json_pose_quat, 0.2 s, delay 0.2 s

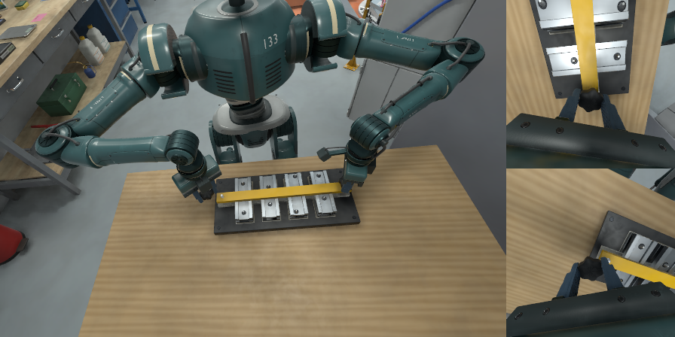R 329 -175 1008, 0 -1 -100, -46 89 -1, 38. L 363 224 991, 0 -1 -100, -91 41 0, 38. Base. Camera 679 -38 1601, -57 1 -82, 15 98 -9
{"right": {"position": [0.329, -0.175, 1.008], "rotation": [0.000, -0.238, 0.971, -0.003], "gripper": 0.038}, "left": {"position": [0.363, 0.224, 0.991], "rotation": [0.002, 0.542, -0.840, 0.003], "gripper": 0.038}, "base": [0.000, 0.000, 0.000]}

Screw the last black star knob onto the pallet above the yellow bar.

{"right": {"position": [0.325, -0.140, 1.004], "rotation": [0.001, -0.294, 0.956, 0.000], "gripper": 0.026}, "left": {"position": [0.363, 0.224, 0.989], "rotation": [0.003, 0.542, -0.841, 0.003], "gripper": 0.027}}
